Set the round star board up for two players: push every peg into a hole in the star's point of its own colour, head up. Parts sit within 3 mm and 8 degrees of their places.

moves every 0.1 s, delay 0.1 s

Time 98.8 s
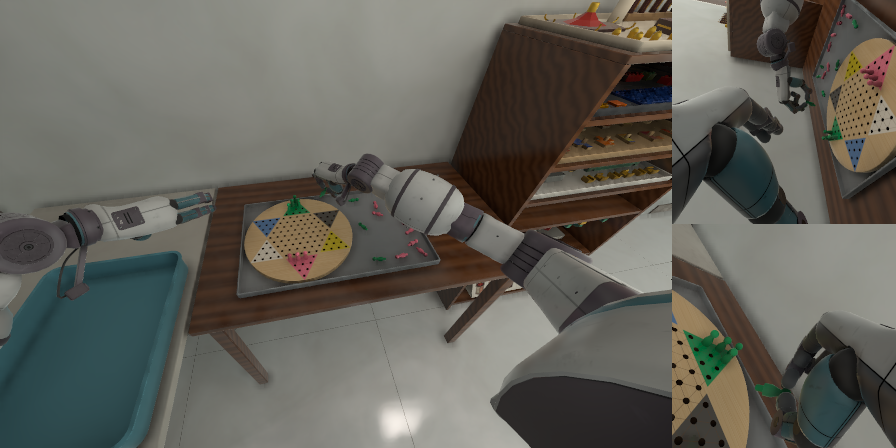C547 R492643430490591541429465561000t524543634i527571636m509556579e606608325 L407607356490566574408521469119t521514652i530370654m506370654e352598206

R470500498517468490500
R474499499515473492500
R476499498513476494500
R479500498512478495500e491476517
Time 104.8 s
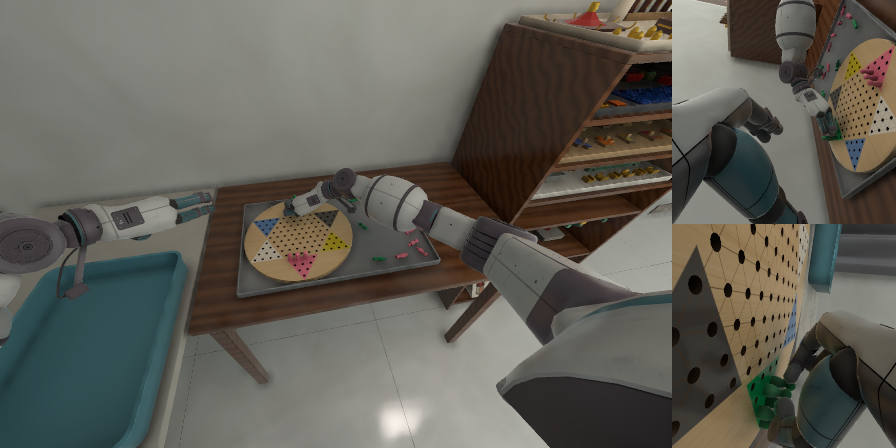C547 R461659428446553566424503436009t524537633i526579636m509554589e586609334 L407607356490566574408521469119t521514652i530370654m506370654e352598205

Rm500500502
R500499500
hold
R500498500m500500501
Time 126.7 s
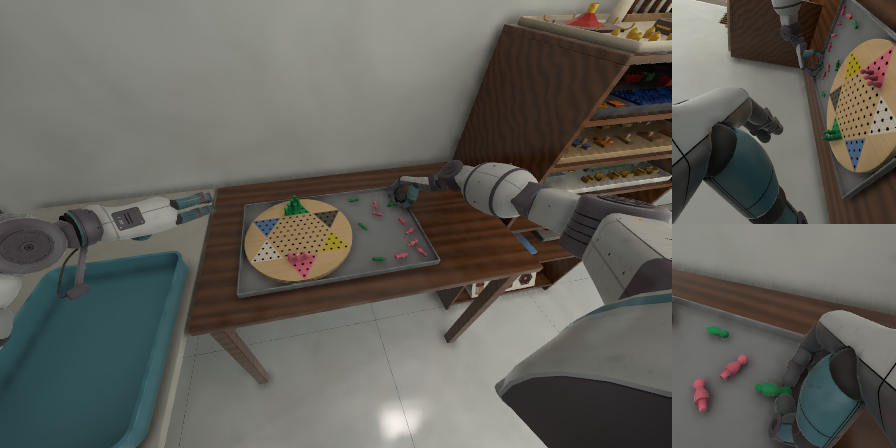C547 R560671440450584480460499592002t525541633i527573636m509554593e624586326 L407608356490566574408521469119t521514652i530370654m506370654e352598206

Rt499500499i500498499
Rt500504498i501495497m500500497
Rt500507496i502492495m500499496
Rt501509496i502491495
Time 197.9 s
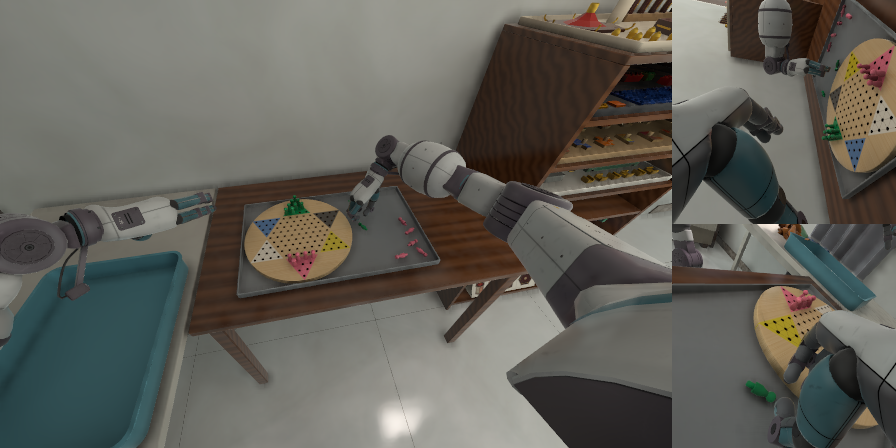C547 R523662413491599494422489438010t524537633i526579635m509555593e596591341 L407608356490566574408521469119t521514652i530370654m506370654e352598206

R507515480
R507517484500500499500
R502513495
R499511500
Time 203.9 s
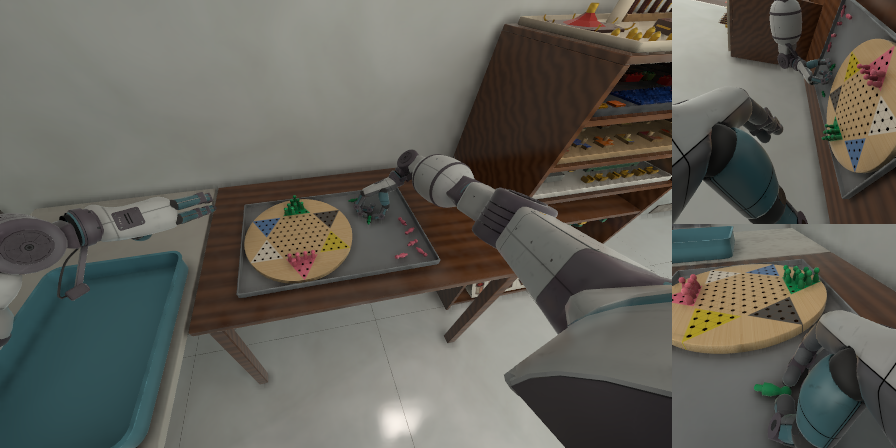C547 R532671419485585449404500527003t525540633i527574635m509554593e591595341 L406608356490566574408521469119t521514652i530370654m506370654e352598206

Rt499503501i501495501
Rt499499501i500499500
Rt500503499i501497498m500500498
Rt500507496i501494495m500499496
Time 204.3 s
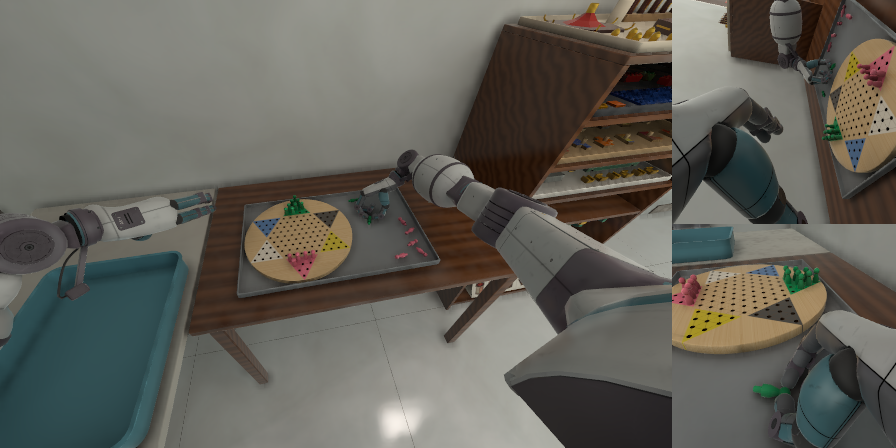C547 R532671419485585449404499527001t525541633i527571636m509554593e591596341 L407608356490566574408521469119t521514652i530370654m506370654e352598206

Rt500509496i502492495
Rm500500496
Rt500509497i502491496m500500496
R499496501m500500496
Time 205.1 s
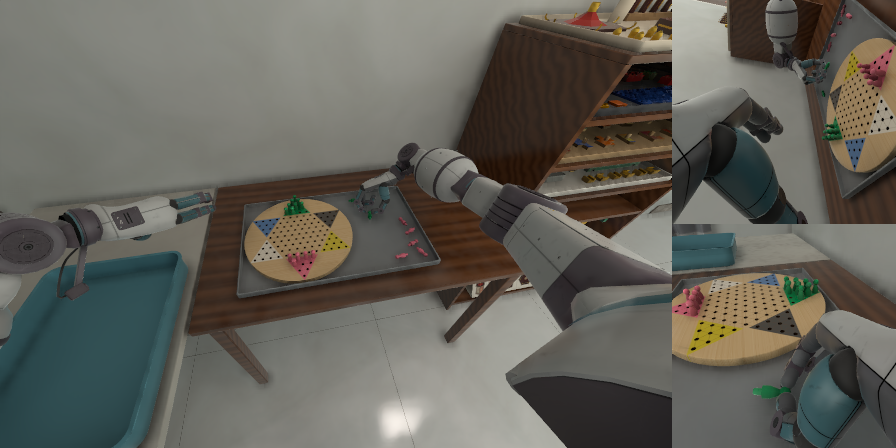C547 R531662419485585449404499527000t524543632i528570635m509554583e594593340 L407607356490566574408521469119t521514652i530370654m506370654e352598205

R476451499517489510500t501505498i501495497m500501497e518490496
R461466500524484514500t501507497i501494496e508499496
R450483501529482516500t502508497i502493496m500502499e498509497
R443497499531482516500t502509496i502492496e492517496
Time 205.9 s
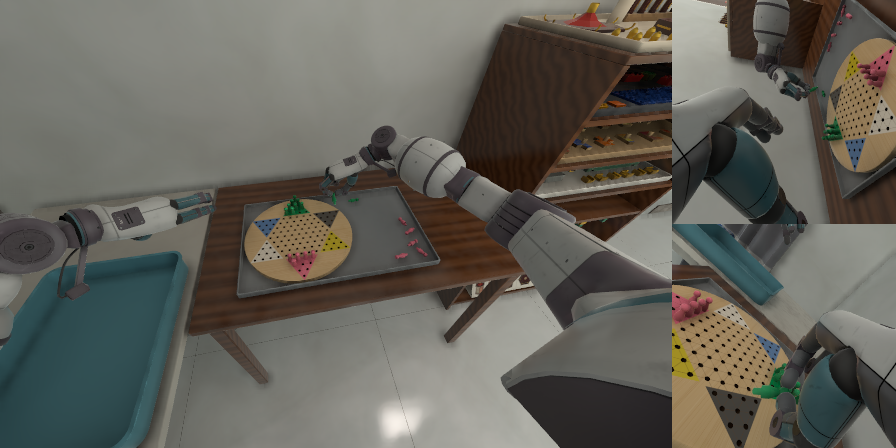C547 R497644422465593506410468471000t525543633i528570635m509556579e598595338 L406608356490566574408521469119t521514652i530370654m506370654e352598206

R444500499538486511500e485523492
R450502499538488510500e486524490
R459505498537489509500e489525487
R473509498530492506500
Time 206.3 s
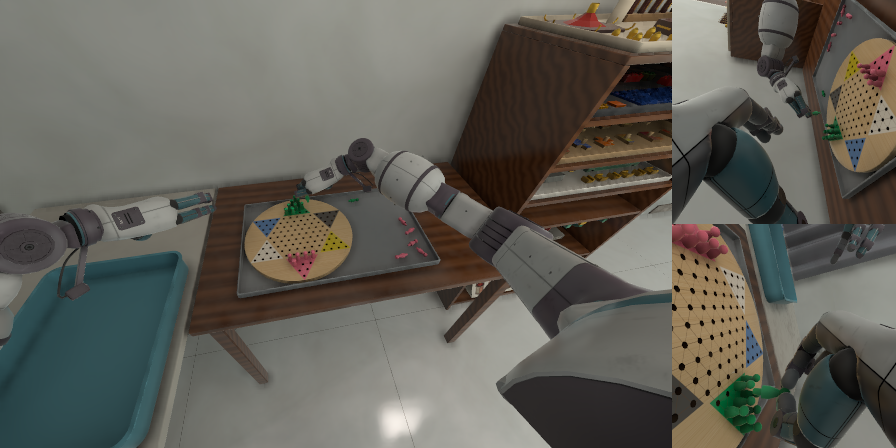C547 R470643424445569547425483436000t524543633i527570635m509556578e591605335 L406608356490566574408521469119t521514652i530370654m506370654e352598206

R486511499520495503500
R496510500510498502500
R499506500t503510495
Rt502507497i501494497
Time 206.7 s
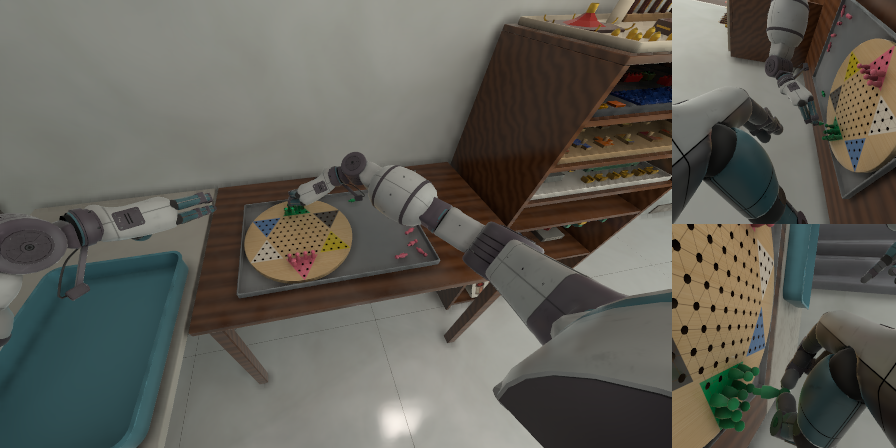C547 R465645424438552559430498429000t524543633i527570635m509556578e589612331 L406608356490566574408521469119t521514652i530370654m506370654e352598206

Rt502505498i501496498
R500501500
hold
hold
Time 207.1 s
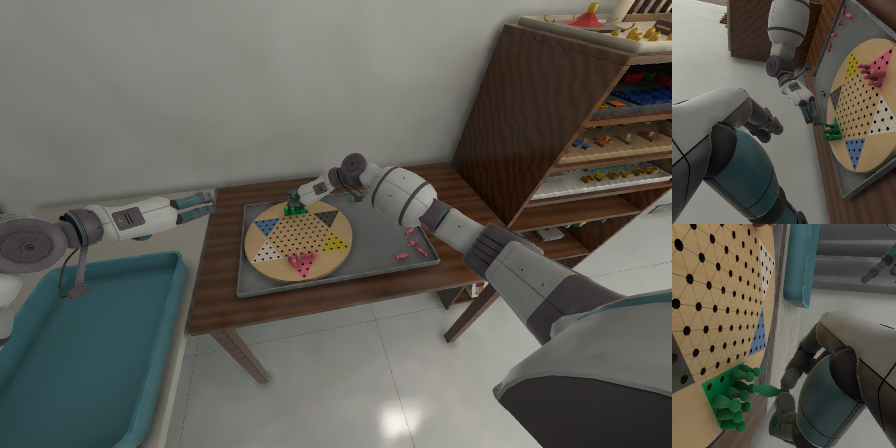C547 R464646424438552559430497429000t525542633i527570636m509556578e589612330 L406608356490566574408521469119t521514652i530370654m506370654e352598206

R500511499498500501500
R499521499497500502500
R499523499i501495498
R500517501499500501500
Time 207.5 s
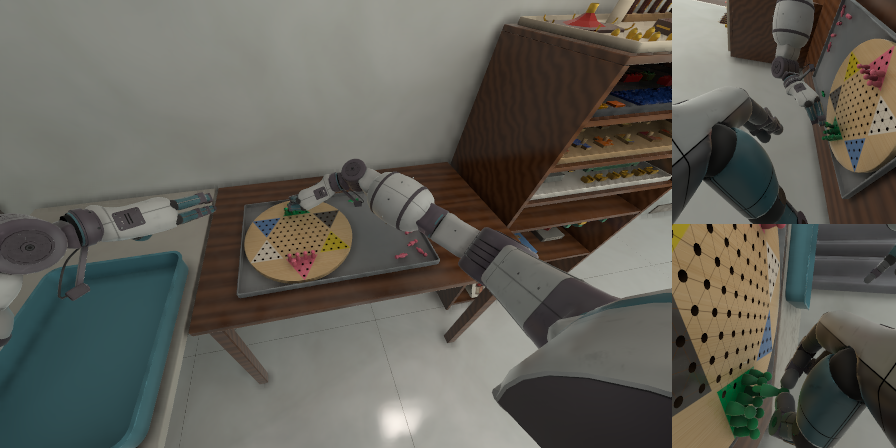C547 R464652424437553557430494429000t525542633i527570636m509556578e587615329 L406608356490566574408521469119t521514652i530370654m506370654e352598206

R500511500
R500507500
hold
hold
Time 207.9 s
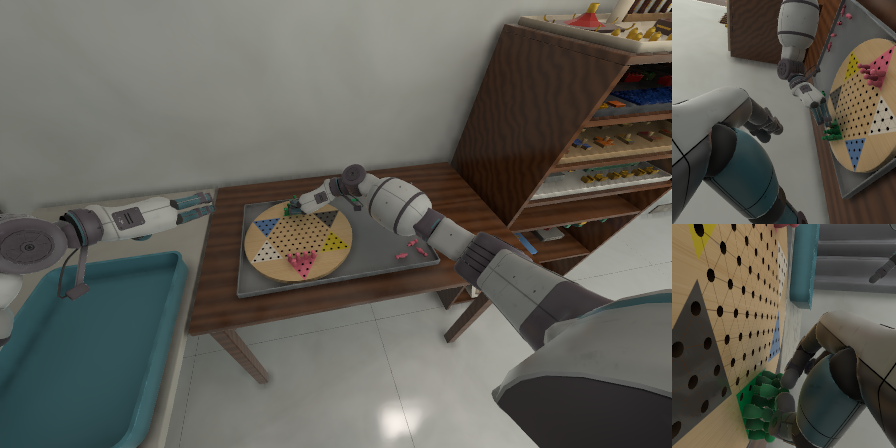C547 R464656424437553557430493429000t525542633i528570636m509556578e585617328 L406608356490566574408521469119t521514652i530370654m506370654e352598206

hold
R501500500
hold
R501501500
R500502500
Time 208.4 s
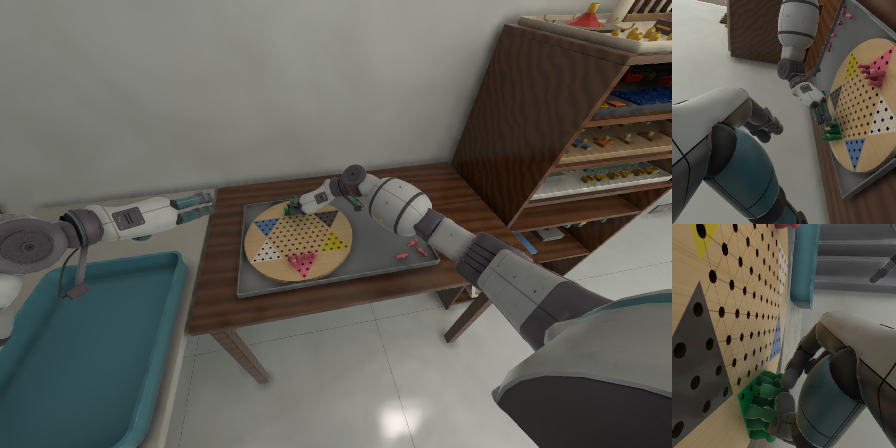C547 R464656424437553557430493429000t525542633i528570636m509556578e585617328 L406608356490566574408521469119t521514652i530370654m506370654e352598206

R500503500
R500503500
hold
hold
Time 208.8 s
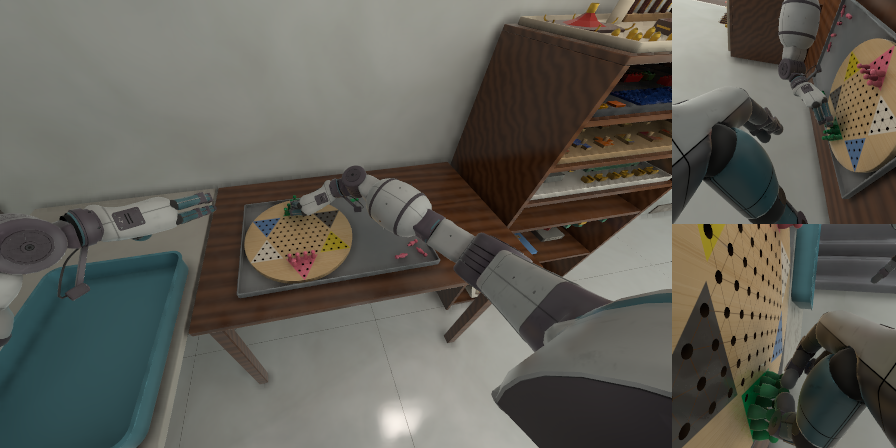C547 R464657424437553557430493429000t526542633i528570636m509556578e585617328 L406608356490566574408521469119t521514652i530370654m506370654e352598206

hold
R500501500
R500503500
R500505499
R500505499
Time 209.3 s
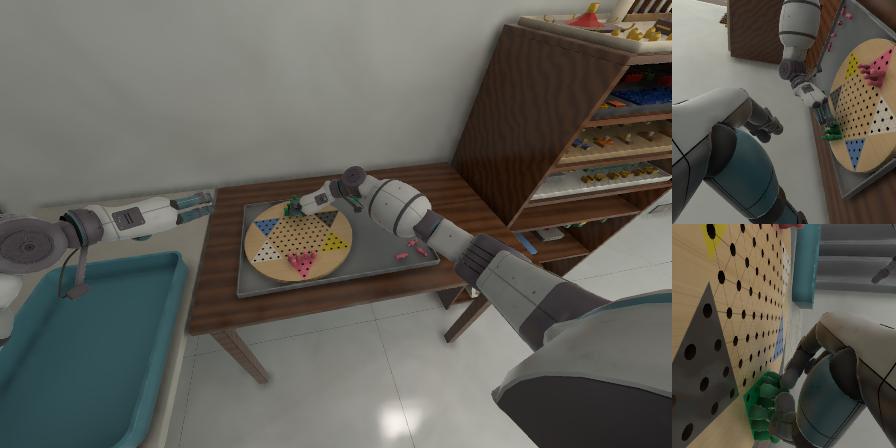C547 R464658424437553557430493429000t526542633i528570636m509556578e584618328 L406608356490566574408521469119t521514652i530370654m506370654e352598206

R499504500
Re501498502
hold
hold
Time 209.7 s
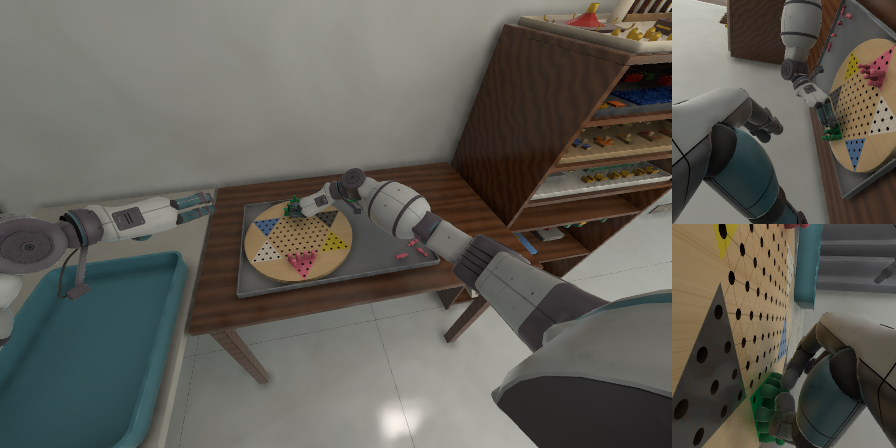C547 R464659424437553557430493429000t525542633i528570636m509556578e584618328 L406608356490566574408521469119t521514652i530370654m506370654e352598206

hold
Rt501503499i500498499
R500501500t499500500i500499500
Rt500499500i500501500
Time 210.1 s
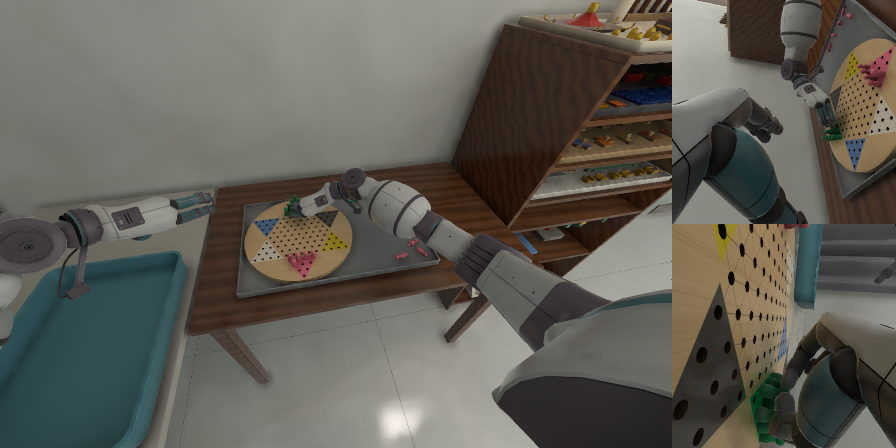C547 R464659424437553557430494429000t525542633i528570636m509556578e584617328 L407608356490566574408521469119t521514652i530370654m506370654e352598206

Rt500499500
Rt501499500i500502500
Rt501498500
Rt500495500i499507500m500499505
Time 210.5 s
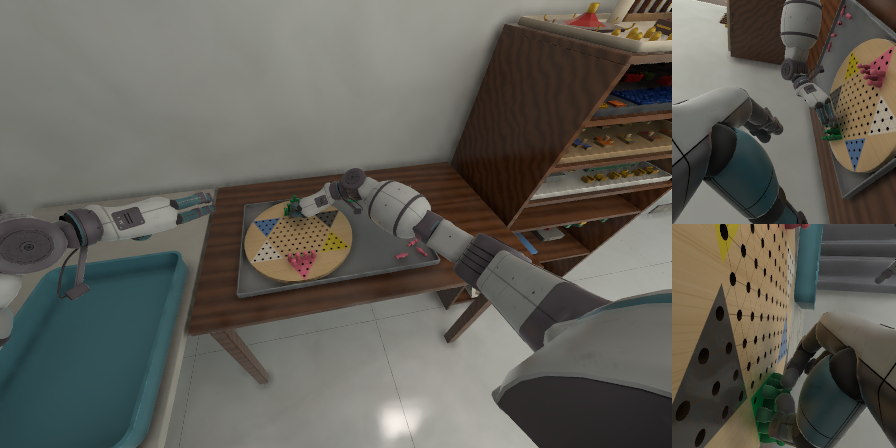C547 R464660424437553557430494429002t525541633i528571636m509556578e584618328 L407608356490566574408521469119t521514652i530370654m506370654e352598206

Rt499495500i499508499m500498509
Rt499497500m500499510
Rt499500500m500500508
Rm500500506
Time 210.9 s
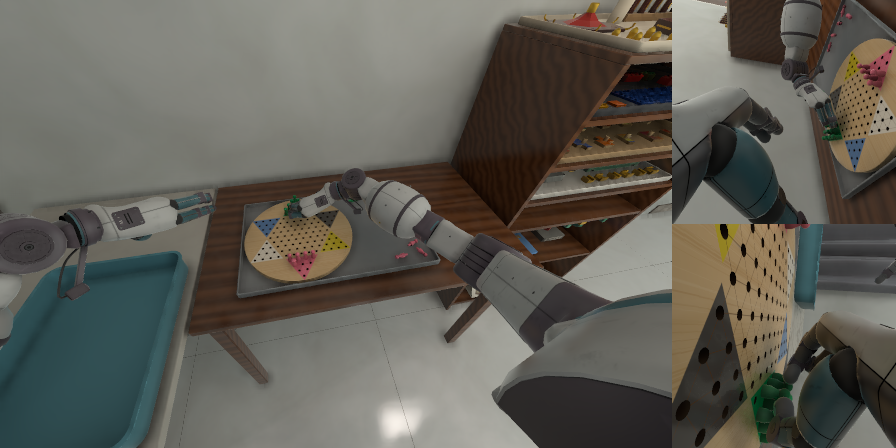C547 R464659424437553557430494429009t525537633i527578635m509554585e584618328 L407608356490566574408521469119t521514652i530370654m506370654e352598206

R500499500
hold
R500498500
R503495499
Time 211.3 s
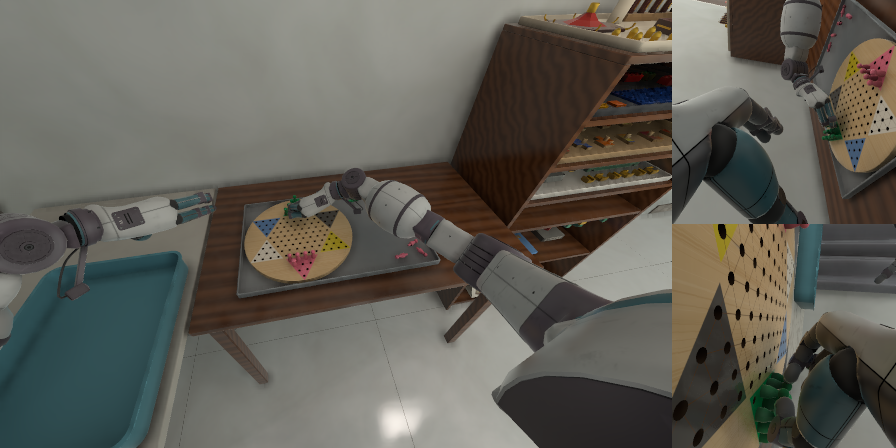C547 R464659424437553557430493429009t524537633i527579635m509554592e584618328 L407608356490566574408521469119t521514652i530370654m506370654e352598206

R507488496500501500500
R513485498495508499500
R519484504488519497500
R525488510484526497500
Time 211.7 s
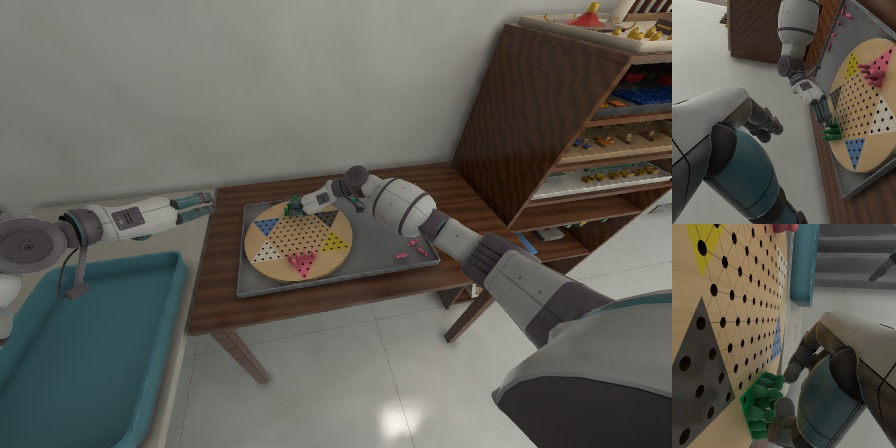C547 R466656423439554558429493430009t524537633i527579635m509554592e590616327 L407608356490566574408521469119t521514652i530370654m506370654e352598205

R528493513484527499500e531477503
R529498514484527500500
R529499515484526501500
R529500513485525502500
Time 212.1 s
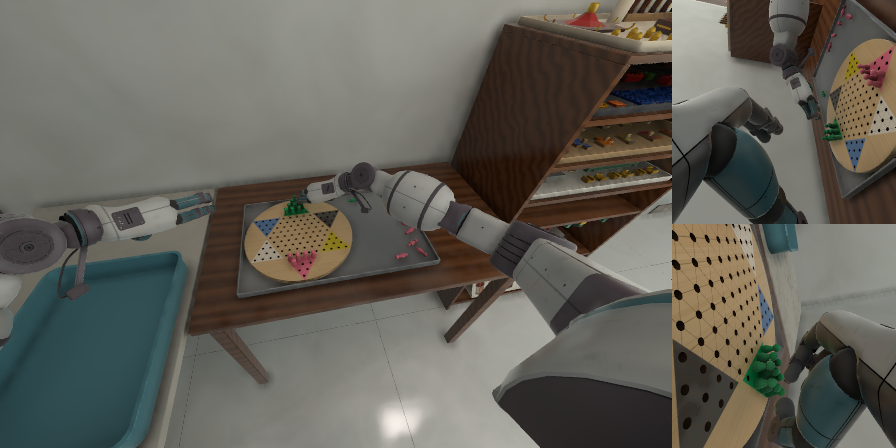C547 R480652428466571562406482469009t524537633i527579635m509554592e602606328 L407608356490566574408521469119t521514652i530370654m506370654e352598206

R529501513486525503500
R529500513487526503500
R530501513486527504500
R534500514485529506500
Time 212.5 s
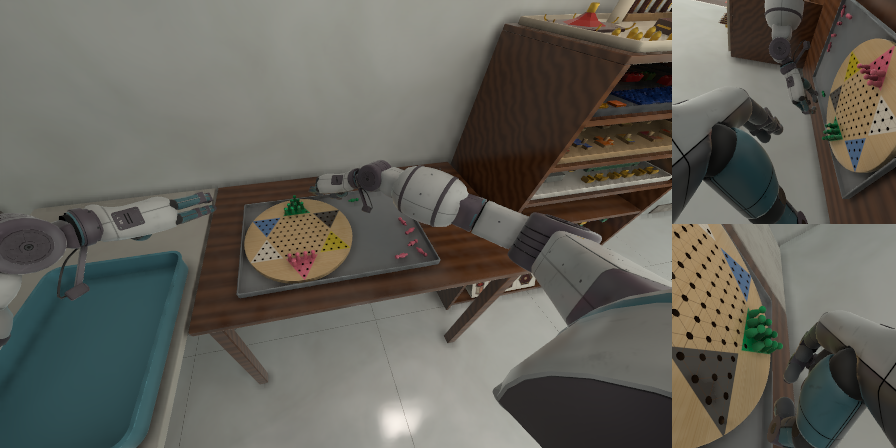C547 R491653433483581555403476505009t524537633i527579635m509554592e609601328 L407608356490566574408521469119t521514652i530370654m506370654e352598206

R539501515484533507500
R542501516485536508500
R541502515485537509500
R538505513486538510500
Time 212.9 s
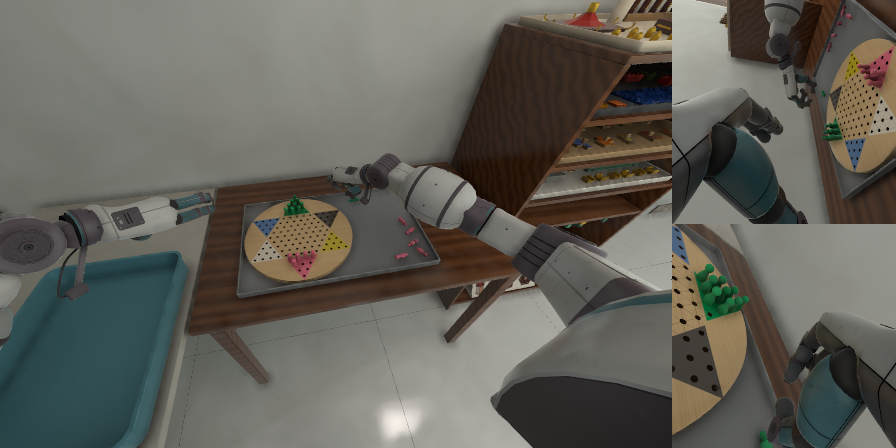C547 R510653439497593538423474558009t524537633i527580635m509554592e611607323 L407608356490566574408521469119t521514652i530370654m506370654e352598206

R532510511488538511500
R522516507490533510500
R511520503494521505500
R504518501498509501500
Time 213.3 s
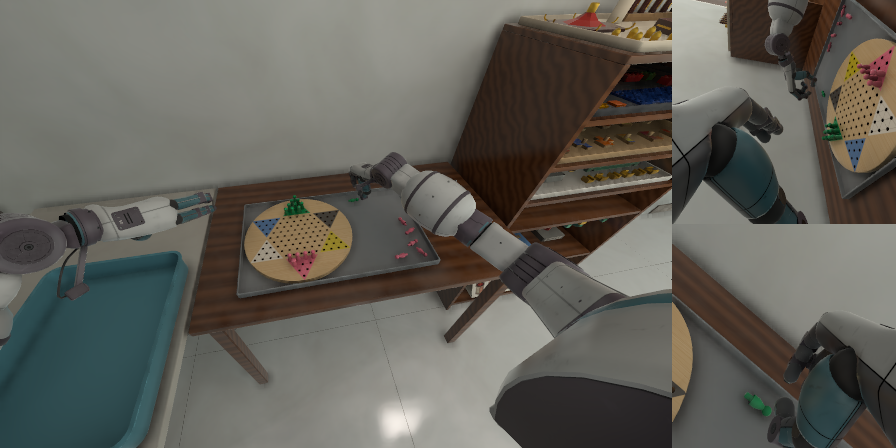C547 R523657443495598521467479592009t524537633i527579635m509554592e606616318 L407608356490566574408521469119t521514652i530370654m506370654e352598206

R501512499499503500500
hold
hold
hold
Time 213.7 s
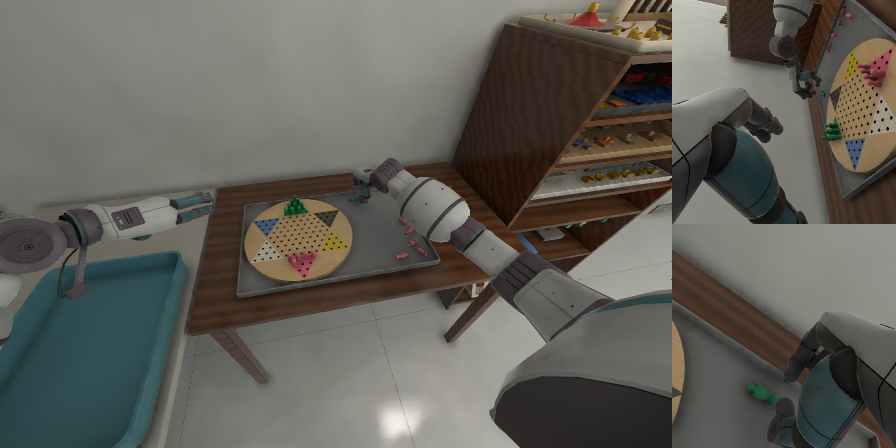C547 R524662443495598519475481595009t524537633i527579635m509554592e603620316 L407608356490566574408521469119t521514652i530370654m506370654e352598206

R489508502501499499500
R481514503
R484517502
R494514501
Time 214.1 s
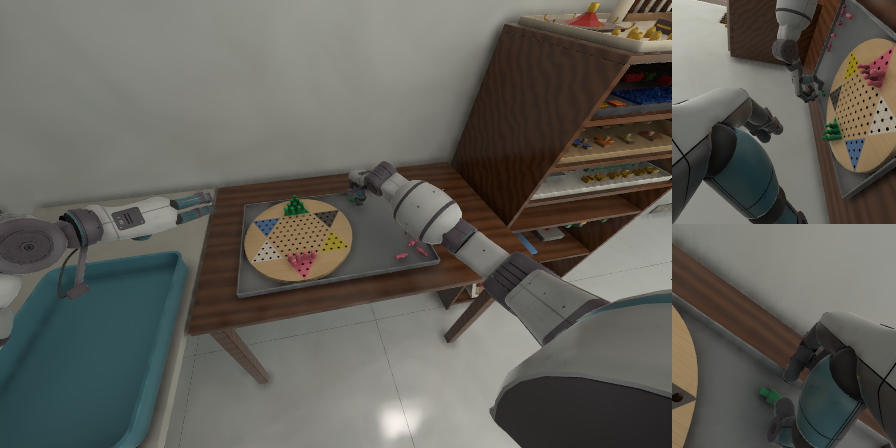C547 R519665444495598519474480595009t524537633i527579635m509554592e599621317 L407608356490566574408521469119t521514652i530370654m506370654e352598206

R500511500
R501508499
R500505499
hold
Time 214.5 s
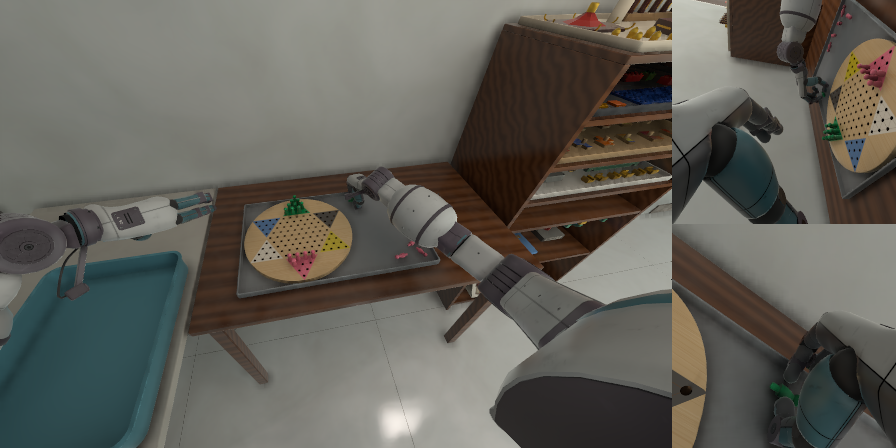C547 R519670444496598519474480595009t524537633i527579635m509554592e597623317 L406607356490566574407521469119t521514652i530370654m506370654e352598206

R500501500
R500501500
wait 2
Rt500503500i500497500
Rt500504500i500495500
hold
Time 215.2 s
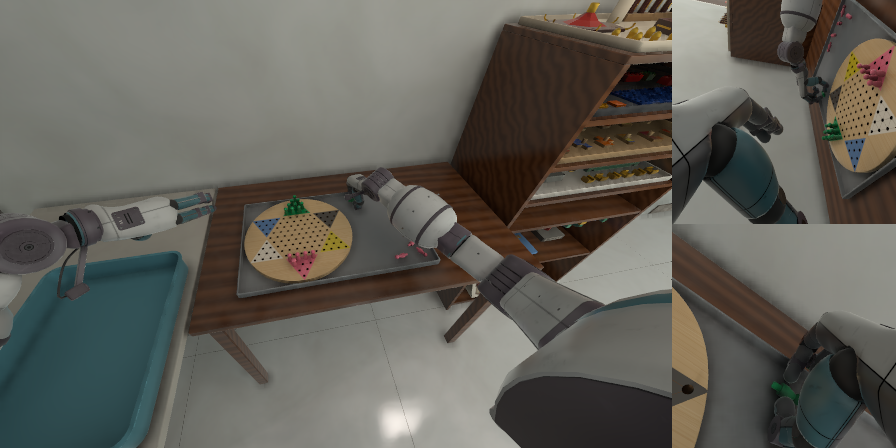C547 R519670444496598519474480595008t524538633i527579635m509554592e597623317 L407608356490566574408521469119t521514652i530370654m506370654e352598206

Rt500503500i501495500
Ri501495500
Rt500502500
Rt500499500i499500500
